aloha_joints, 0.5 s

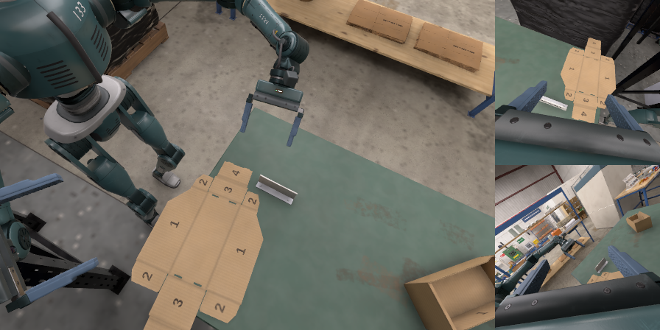R joints 47 35 17 100 -81 91 -4, 484 -285 447, 49 87 -11, 80 -49 -35, 110. L joints 89 39 -85 73 -52 59 -54, 599 100 252, 17 -76 -62, -98 -21 -1, 110. Torso joints 467. Base. Camera 709 -249 795, -18 41 -89, 86 50 6
[1.559, 0.679, -1.486, 1.267, -0.915, 1.027, -0.949, 1.00, 0.828, 0.618, 0.294, 1.748, -1.418, 1.584, -0.076, 1.00, 0.467, 0.000, 0.000, 0.000]

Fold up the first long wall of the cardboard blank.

[1.561, 0.686, -1.485, 1.279, -0.916, 1.025, -0.944, 1.00, 0.828, 0.619, 0.298, 1.755, -1.415, 1.585, -0.070, 1.00, 0.467, 0.124, -0.014, 0.089]
